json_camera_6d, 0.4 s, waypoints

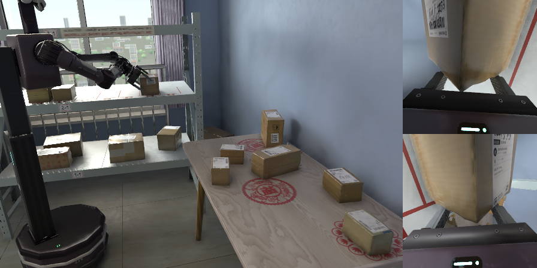R -380 -338 2050, 77 54 34, 61 -78 -15, 83. L -416 -402 2239, 77 54 35, -61 78 15, 83. Base. Camera 704, -3 -94 -34
{"right": {"position": [-0.380, -0.338, 2.050], "rotation": [-0.183, -0.320, 0.929, 0.614, -0.776, -0.146], "gripper": 0.083}, "left": {"position": [-0.416, -0.402, 2.239], "rotation": [0.191, 0.324, -0.927, -0.608, 0.780, 0.147], "gripper": 0.083}, "base": [0.000, 0.000, 0.000]}

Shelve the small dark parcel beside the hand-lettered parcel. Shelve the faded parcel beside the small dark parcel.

{"right": {"position": [-0.377, -0.335, 2.036], "rotation": [-0.182, -0.319, 0.930, 0.614, -0.776, -0.146], "gripper": 0.083}, "left": {"position": [-0.418, -0.409, 2.250], "rotation": [0.189, 0.328, -0.925, -0.610, 0.778, 0.152], "gripper": 0.083}, "base": [0.000, 0.000, 0.000]}
